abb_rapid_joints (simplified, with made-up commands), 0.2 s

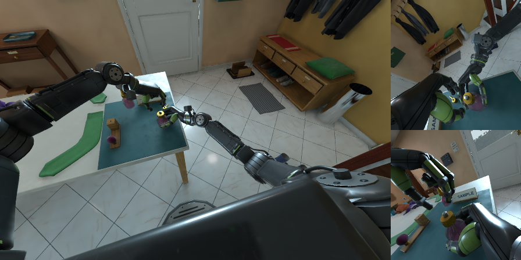R joints 26 15 -33 79 74 -31 22, 560 25 42, 0 91 -41, 100 3 7, 45, tips 15 14 124, 21 74 125, 4 75 125, -12 75 121, -28 71 109. L joints 83 25 -87 74 99 -54 -27, 571 28 131, 2 0 -100, -34 94 -1, 39, tips 14 -20 125, 24 -74 126, 6 -74 125, -10 -41 65, -22 -40 58. Torso joints 412. Base. Camera 93 -20 568, 56 -16 -81, -28 -96 0
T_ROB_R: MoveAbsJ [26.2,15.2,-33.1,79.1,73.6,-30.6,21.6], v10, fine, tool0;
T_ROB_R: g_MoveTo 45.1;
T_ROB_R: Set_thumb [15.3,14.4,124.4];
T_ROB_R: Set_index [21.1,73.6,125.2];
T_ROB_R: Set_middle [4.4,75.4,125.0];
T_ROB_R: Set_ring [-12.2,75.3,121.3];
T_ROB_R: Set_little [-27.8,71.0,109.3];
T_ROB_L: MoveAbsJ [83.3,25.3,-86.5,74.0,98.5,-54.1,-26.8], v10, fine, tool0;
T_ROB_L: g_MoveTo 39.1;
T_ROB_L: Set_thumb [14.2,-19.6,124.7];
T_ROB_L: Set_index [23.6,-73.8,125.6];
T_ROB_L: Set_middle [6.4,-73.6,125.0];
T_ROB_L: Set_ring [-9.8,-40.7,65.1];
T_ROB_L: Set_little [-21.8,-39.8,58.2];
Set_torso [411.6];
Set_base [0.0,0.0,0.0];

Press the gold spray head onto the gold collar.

T_ROB_R: MoveAbsJ [26.2,15.2,-33.0,78.9,73.8,-30.6,21.4], v10, fine, tool0;
T_ROB_R: g_MoveTo 30.5;
T_ROB_R: Set_thumb [16.2,56.1,111.4];
T_ROB_R: Set_index [20.4,53.7,120.1];
T_ROB_R: Set_middle [4.7,62.3,121.6];
T_ROB_R: Set_ring [-11.0,69.9,120.8];
T_ROB_R: Set_little [-27.7,70.8,109.3];
T_ROB_L: MoveAbsJ [84.3,26.5,-89.2,77.2,91.9,-50.1,-13.3], v80, fine, tool0;
T_ROB_L: g_MoveTo 39.0;
T_ROB_L: Set_thumb [15.1,-19.6,124.7];
T_ROB_L: Set_index [24.0,-74.1,125.6];
T_ROB_L: Set_middle [6.4,-74.2,125.0];
T_ROB_L: Set_ring [-9.8,-39.7,65.5];
T_ROB_L: Set_little [-20.9,-39.9,59.0];
Set_base [0.1,0.1,0.0];
